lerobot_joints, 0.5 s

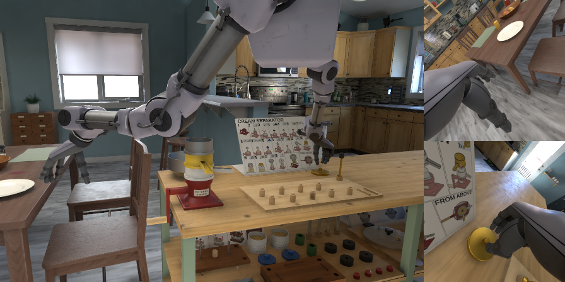R joints -61 50 55 39 -29 132, -200 -780 863, 0 0 -100, -71 -71 0, 32, tips 15 24 124, 23 71 125, 5 70 125, -11 40 66, -27 38 59. L joints 34 -19 55 157 54 -167, 641 -27 946, 0 0 -100, -100 0 0, 96, tips 15 12 123, 26 -105 124, 5 -106 125, -16 -106 122, -40 -102 103. Torso joints 611. Base. Camera 9 734 1241, 22 -96 -19, -97 -23 0
{"right_j1.pos": -60.9, "right_j2.pos": 49.7, "right_j3.pos": 54.8, "right_j4.pos": 38.6, "right_j5.pos": -29.4, "right_j6.pos": 132.4, "right_grip.pos": 33, "right_thumb_x.pos": 14.8, "right_thumb_y.pos": 23.7, "right_thumb_z.pos": 124.3, "right_index_x.pos": 22.6, "right_index_y.pos": 70.6, "right_index_z.pos": 125.5, "right_middle_x.pos": 5.0, "right_middle_y.pos": 70.0, "right_middle_z.pos": 125.1, "right_ring_x.pos": -11.3, "right_ring_y.pos": 40.3, "right_ring_z.pos": 66.0, "right_little_x.pos": -27.1, "right_little_y.pos": 37.9, "right_little_z.pos": 59.1, "left_j1.pos": 33.7, "left_j2.pos": -18.6, "left_j3.pos": 54.9, "left_j4.pos": 156.7, "left_j5.pos": 53.7, "left_j6.pos": -166.8, "left_grip.pos": 100, "left_thumb_x.pos": 15.0, "left_thumb_y.pos": 12.0, "left_thumb_z.pos": 123.1, "left_index_x.pos": 25.9, "left_index_y.pos": -105.4, "left_index_z.pos": 124.4, "left_middle_x.pos": 5.0, "left_middle_y.pos": -106.2, "left_middle_z.pos": 125.3, "left_ring_x.pos": -16.1, "left_ring_y.pos": -106.3, "left_ring_z.pos": 121.7, "left_little_x.pos": -39.7, "left_little_y.pos": -102.0, "left_little_z.pos": 103.2, "t1.pos": 611.4, "forward.pos": 0.0, "left.pos": 0.0, "turn_left.pos": 0.0}

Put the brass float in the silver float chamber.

{"right_j1.pos": -48.4, "right_j2.pos": 45.1, "right_j3.pos": 42.5, "right_j4.pos": 38.7, "right_j5.pos": -28.8, "right_j6.pos": 121.4, "right_grip.pos": 33, "right_thumb_x.pos": 14.8, "right_thumb_y.pos": 23.5, "right_thumb_z.pos": 124.3, "right_index_x.pos": 22.8, "right_index_y.pos": 70.6, "right_index_z.pos": 125.5, "right_middle_x.pos": 5.0, "right_middle_y.pos": 70.0, "right_middle_z.pos": 125.0, "right_ring_x.pos": -11.5, "right_ring_y.pos": 40.3, "right_ring_z.pos": 65.3, "right_little_x.pos": -27.4, "right_little_y.pos": 37.8, "right_little_z.pos": 59.1, "left_j1.pos": 33.6, "left_j2.pos": -18.7, "left_j3.pos": 54.9, "left_j4.pos": 156.7, "left_j5.pos": 53.7, "left_j6.pos": -166.8, "left_grip.pos": 100, "left_thumb_x.pos": 15.0, "left_thumb_y.pos": 12.0, "left_thumb_z.pos": 123.1, "left_index_x.pos": 25.9, "left_index_y.pos": -105.4, "left_index_z.pos": 124.4, "left_middle_x.pos": 5.0, "left_middle_y.pos": -106.2, "left_middle_z.pos": 125.3, "left_ring_x.pos": -16.1, "left_ring_y.pos": -106.3, "left_ring_z.pos": 121.7, "left_little_x.pos": -39.7, "left_little_y.pos": -102.0, "left_little_z.pos": 103.2, "t1.pos": 611.5, "forward.pos": 0.0, "left.pos": 0.1, "turn_left.pos": 0.0}
